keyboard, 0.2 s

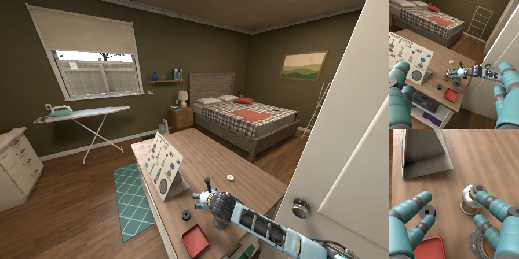R 42 556 435, -25 67 70, 94 0 33, 56, tips 19 -36 131, 19 36 131, -19 36 131, -19 -36 131. L -305 137 125, 61 27 75, 79 -28 -55, 112, tips 19 66 131, 19 -66 131, -19 -66 131, -19 66 131. Base. Camera 1517, 0 42 91, 100 0 0

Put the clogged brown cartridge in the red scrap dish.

R> d39 r4 s5 e4
